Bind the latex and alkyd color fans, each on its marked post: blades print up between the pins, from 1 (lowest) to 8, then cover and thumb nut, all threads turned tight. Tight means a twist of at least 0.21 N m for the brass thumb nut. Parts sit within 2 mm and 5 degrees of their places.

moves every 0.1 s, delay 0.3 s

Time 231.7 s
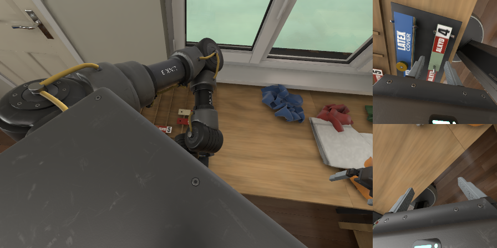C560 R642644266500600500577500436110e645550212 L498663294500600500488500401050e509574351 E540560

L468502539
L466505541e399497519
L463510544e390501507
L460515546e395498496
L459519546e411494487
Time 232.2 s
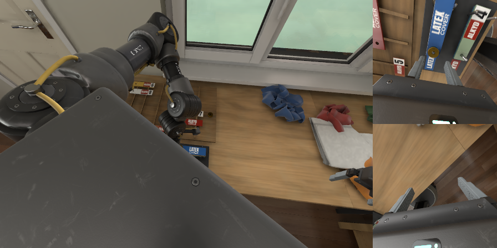C560 R642644266500600500577500436110e646550211 L487662312500600500488500401050e472568370 E540560

L464518542
L470516536
L479511526
L486507516
L494503508
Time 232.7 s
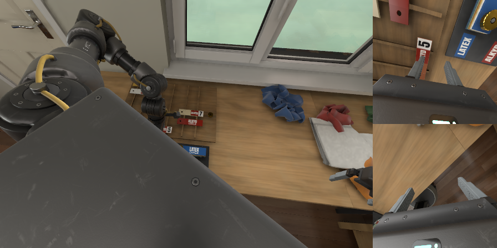C560 R643644266500600500577500436110e646550211 L467670337500600500488500401050e424566368 E540560

hold
L500500500
hold
L500502500
L500509500
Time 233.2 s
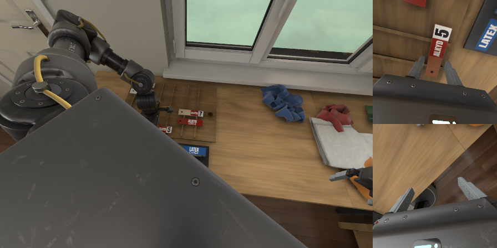C560 R642644266500600500577500436110e646550211 L460673345500600500488500401050e415565364 E540560

L500516499
L499513499
L500506500
L500502500
hold
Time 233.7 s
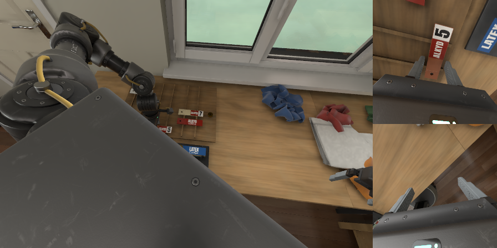C560 R642644266500600500577500436110e646550211 L460677345500600500488500401050e415567365 E540560

hold
L500500500500500500478
hold
hold
hold
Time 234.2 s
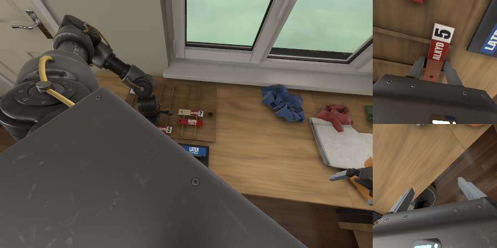C560 R642644266500600500577500436110e646550211 L460679345500600500488500401050e416568364 E540560

hold
hold
L500492500
L501482499
L507469493e502484504
L514462483
